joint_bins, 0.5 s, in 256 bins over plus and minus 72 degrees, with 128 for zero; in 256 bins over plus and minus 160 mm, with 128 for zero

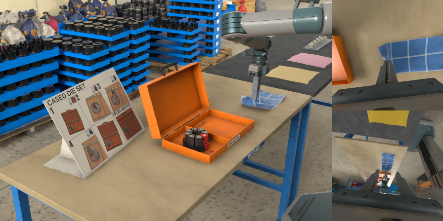R joints 83 81 -73 114 -53 76 -58, 470 -335 1159, 1 66 -75, -100 2 0, 60. L joints 85 29 -115 118 -107 72 -86, 474 128 861, 0 7 -100, 1 -100 -7, 3. Torso joints 785. Base. Camera -256 1838 1589, 54 -74 -40, -81 -59 0

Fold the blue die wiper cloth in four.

130 128 126 129 128 127 129 120 134 99 130 112 146 146 137 0 129 128 128 128
